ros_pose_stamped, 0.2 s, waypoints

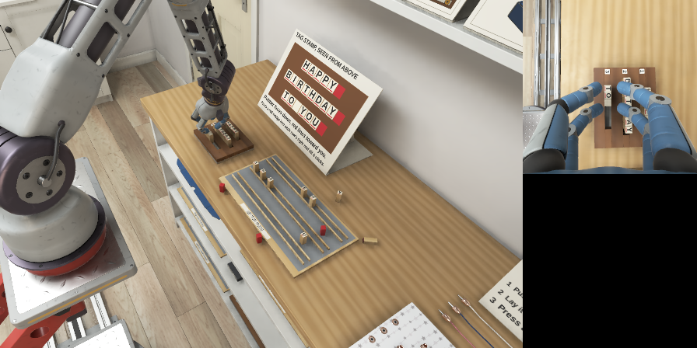R 674 343 81, 3 43 -90, 100 1 4, 20, tips 18 -18 147, 18 18 147, -18 19 147, -18 -18 147. Base. Camera 294 -554 834, 38 59 -72, 85 -53 1
pose: {position: {x: 0.6737, y: 0.3428, z: 0.0810}, orientation: {x: -0.684, y: -0.695, z: -0.168, w: 0.144}}
gripper: {position: 0.0203}
thumb: {thumb_x: 0.0184, thumb_y: -0.0182, thumb_z: 0.1467}
index: {index_x: 0.0184, index_y: 0.0181, index_z: 0.1465}
middle: {middle_x: -0.0184, middle_y: 0.0187, middle_z: 0.1468}
ring: {ring_x: -0.0184, ring_y: -0.0183, ring_z: 0.1466}
base: {forward: 0.0000, left: 0.0000, turn_left: 0.000}

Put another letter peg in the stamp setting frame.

pose: {position: {x: 0.6922, y: 0.3030, z: 0.0858}, orientation: {x: -0.664, y: -0.713, z: -0.164, w: 0.153}}
thumb: {thumb_x: 0.0184, thumb_y: -0.0178, thumb_z: 0.1465}
index: {index_x: 0.0184, index_y: 0.0177, index_z: 0.1463}
middle: {middle_x: -0.0184, middle_y: 0.0185, middle_z: 0.1467}
ring: {ring_x: -0.0184, ring_y: -0.0182, ring_z: 0.1464}
base: {forward: 0.0000, left: 0.0004, turn_left: 0.000}
